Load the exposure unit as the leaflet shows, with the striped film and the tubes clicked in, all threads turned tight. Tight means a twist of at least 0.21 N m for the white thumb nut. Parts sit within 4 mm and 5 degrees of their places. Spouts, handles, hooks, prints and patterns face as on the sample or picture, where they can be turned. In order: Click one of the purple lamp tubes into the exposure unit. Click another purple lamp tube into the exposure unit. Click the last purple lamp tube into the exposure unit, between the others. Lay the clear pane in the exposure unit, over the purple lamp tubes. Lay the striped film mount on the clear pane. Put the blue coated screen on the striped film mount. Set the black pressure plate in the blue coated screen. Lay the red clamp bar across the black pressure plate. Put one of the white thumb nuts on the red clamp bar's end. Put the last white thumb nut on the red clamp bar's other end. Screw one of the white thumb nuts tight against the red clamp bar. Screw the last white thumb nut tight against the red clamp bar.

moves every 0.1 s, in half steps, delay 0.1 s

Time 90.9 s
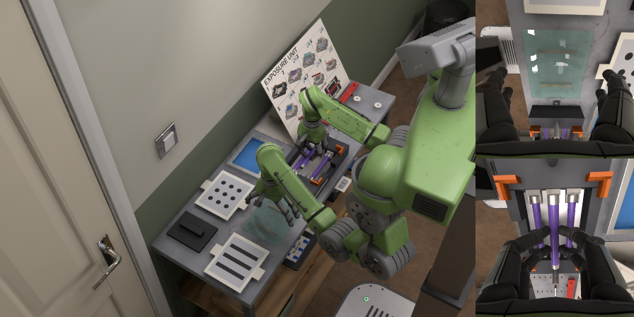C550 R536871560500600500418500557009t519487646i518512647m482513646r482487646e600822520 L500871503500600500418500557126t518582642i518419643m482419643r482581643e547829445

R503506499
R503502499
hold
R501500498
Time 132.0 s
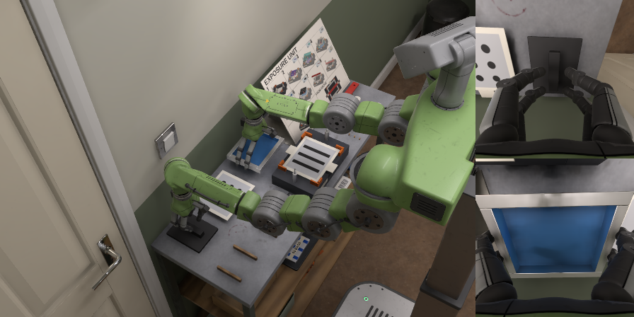C550 R490876573500600500446500416126t519409635i518593635m482592635r482407635e561805538 L433874497500600501444501417029t518523647i518478646m482477646r482523647e502815460

R570432459500502500500
R583442459
R591452461t499519509i500471513m501467514r501533514
R598464466497502496500
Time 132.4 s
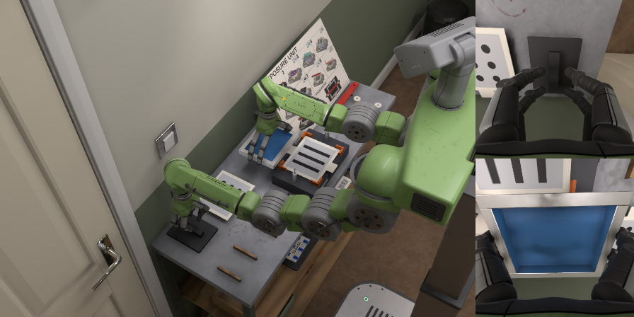C550 R502864566499600501445500417126t519409635i518593635m482592635r482407635e573807532 L433874497500600501444501417029t518523647i518478646m482477646r482523646e502815460

R603476474
R605490483e578518470 Le497494501
R604506490499502497500e575532471 Le497492501
R588524495e562532475
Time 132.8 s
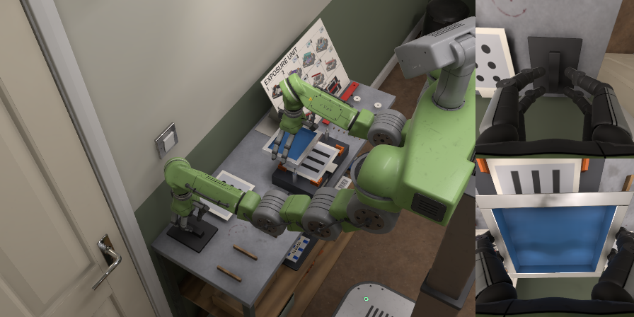C550 R525858561499600500444499417126t518409635i518593635m482592635r482408635e595812522 L433874497500600501444501417029t518523647i518478646m482477646r482523646e502814460

R560540497
R531544500
R513538500
R504526500
